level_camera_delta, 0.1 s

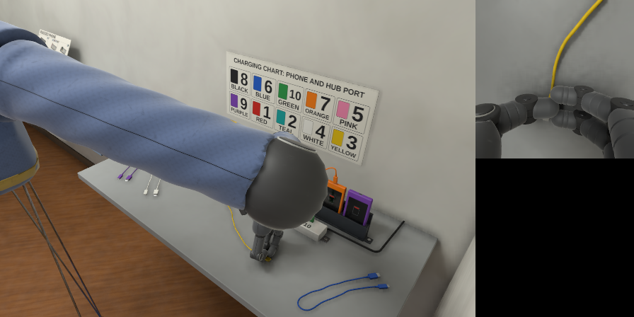R 87 806 716, 0 99 -11, 50 9 86, 0, tips 0 -7 155, 15 4 158, -15 7 158. Base. Camera 1661, 0 54 84, 100 -1 0

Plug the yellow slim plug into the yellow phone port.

R500501500t500500502i500498500m500500500 B500500500
